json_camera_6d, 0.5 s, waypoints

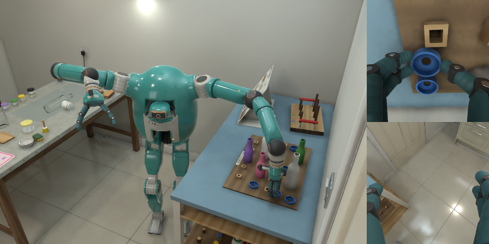R -370 8 1333, 20 93 -30, -97 14 -21, 126, tips 0 -75 146, 12 74 147, -12 74 147. L 417 314 1409, 12 88 45, 52 -44 73, 36, tips 0 26 145, 12 -27 147, -12 -27 146. Base. Camera 1037, -1 -86 -51
{"right": {"position": [-0.370, 0.008, 1.333], "rotation": [0.158, -0.337, -0.928, -0.967, 0.138, -0.214], "gripper": 0.126, "thumb": [0.000, -0.075, 0.146], "index": [0.012, 0.074, 0.147], "middle": [-0.012, 0.074, 0.147]}, "left": {"position": [0.417, 0.314, 1.409], "rotation": [-0.847, -0.147, 0.511, 0.519, -0.444, 0.731], "gripper": 0.036, "thumb": [0.000, 0.026, 0.145], "index": [0.012, -0.027, 0.147], "middle": [-0.012, -0.027, 0.146]}, "base": [0.000, 0.000, 0.000]}

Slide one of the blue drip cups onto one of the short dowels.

{"right": {"position": [-0.370, 0.009, 1.333], "rotation": [0.158, -0.336, -0.928, -0.967, 0.138, -0.214], "gripper": 0.126, "thumb": [0.000, -0.075, 0.146], "index": [0.012, 0.074, 0.147], "middle": [-0.012, 0.074, 0.147]}, "left": {"position": [0.415, 0.235, 1.375], "rotation": [-0.810, -0.218, 0.545, 0.582, -0.413, 0.700], "gripper": 0.022, "thumb": [0.000, 0.019, 0.143], "index": [0.012, -0.022, 0.145], "middle": [-0.012, -0.023, 0.145]}, "base": [0.000, 0.000, 0.000]}
